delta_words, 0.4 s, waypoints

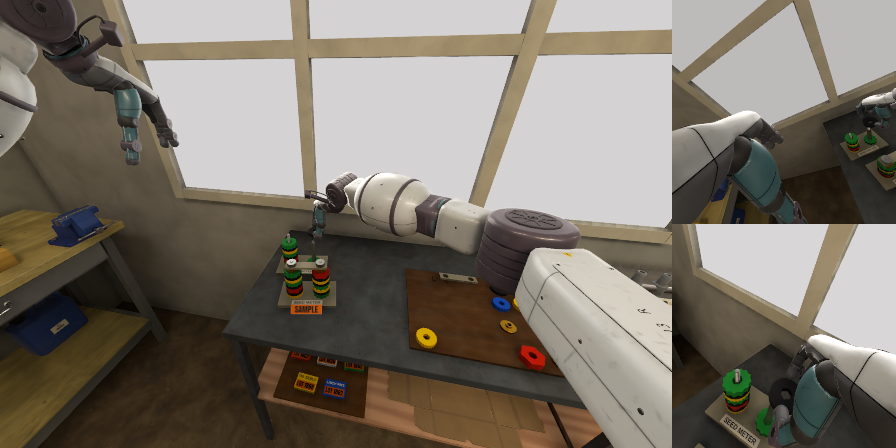R -77 489 758, -28 96 -5, -14 1 99, 30, tips 24 24 136, 25 92 137, 9 56 78. L -399 132 541, 0 100 0, 7 0 -100, 119, tips 22 14 152, 30 -130 154, 6 -130 154. Base. Camera 662, 0 52 86, 100 0 0

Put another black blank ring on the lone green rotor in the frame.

R left 12 down 72 near 1 tipaway 0 close 15t500510497i501491498m500500500 L right 0 B500500500
